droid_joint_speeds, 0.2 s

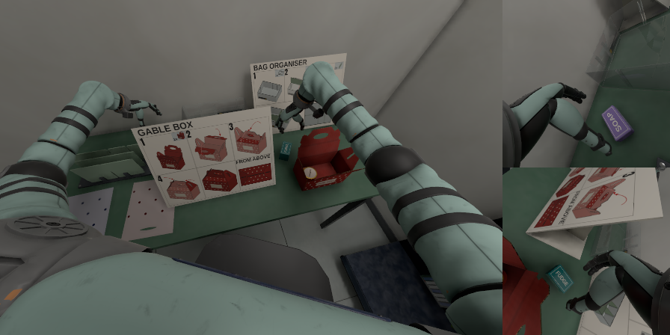R joints 71 12 -37 52 92 -104 -22, 573 -17 155, 11 -33 -94, -3 94 -34, 59, tips 12 4 104, 18 75 106, 4 75 105. L joints 25 64 -7 68 94 -69 -1, 519 551 132, 0 0 -100, -99 13 0, 81, tips 12 10 103, 18 -89 104, 3 -89 105. Torso joints 313. Base. Camera 94 20 609, 52 13 -84, 23 -97 -1

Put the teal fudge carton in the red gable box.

[-0.24, -0.17, -0.14, -0.23, -0.55, 0.65, -0.21, 0.28, 0.000, 0.000, 0.000, -0.005, -0.005, 0.000, 0.000, 0.000, 0.000, 0.00, 0.00, 0.00, 0.00, 0.00, 0.00, 0.00, 0.00, 0.000, 0.000, 0.000, 0.000, 0.000, 0.000, 0.000, 0.000, 0.000, 0.000, 0.000, 0.000, 0.00]
